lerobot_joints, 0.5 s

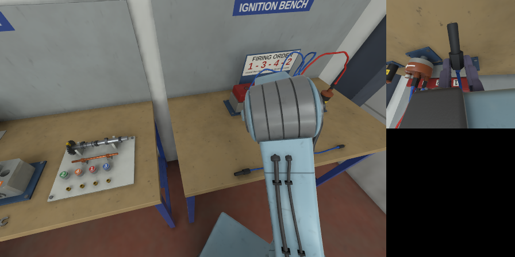R joints -56 39 -41 99 21 40 137, 577 259 112, 33 3 -94, -56 81 -17, 22. Torso joints 487. Base. Camera 4 228 631, 54 36 -76, 56 -83 0
{"j1.pos": -56.3, "j2.pos": 38.6, "j3.pos": -40.6, "j4.pos": 98.8, "j5.pos": 20.8, "j6.pos": 40.4, "j7.pos": 136.5, "grip.pos": 31, "t1.pos": 486.8, "forward.pos": 0.0, "left.pos": 0.0, "turn_left.pos": 0.0}

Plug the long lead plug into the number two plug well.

{"j1.pos": -50.3, "j2.pos": 40.5, "j3.pos": -36.4, "j4.pos": 90.1, "j5.pos": 40.7, "j6.pos": 14.0, "j7.pos": 143.1, "grip.pos": 0, "t1.pos": 486.8, "forward.pos": 0.0, "left.pos": -0.1, "turn_left.pos": 0.0}
